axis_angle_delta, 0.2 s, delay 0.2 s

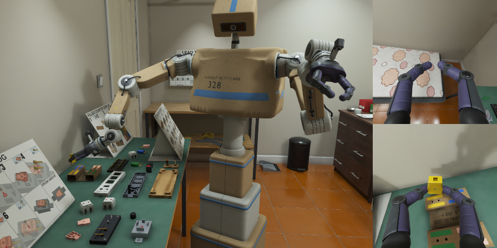R 447 -647 94, 40 -76 -51, -91 -29 -29, 25, tips 0 -21 145, 0 21 146. L 544 447 493, 85 27 -44, 40 -89 22, 11, tips 0 14 146, 0 -14 146. Base. Camera 1310 463 587, -85 -47 -24, -49 87 0

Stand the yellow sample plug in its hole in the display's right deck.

right position: 0.7 1.1 -1.6; rotation: -0.53 0.71 0.47 17.1; gripper: 1.0; thumb: 0.0 2.1 -0.9; index: 0.0 -3.0 -1.4
left position: 0.0 0.0 0.0; gripper: 1.1; thumb: 0.0 0.0 0.0; index: 0.0 0.0 0.0
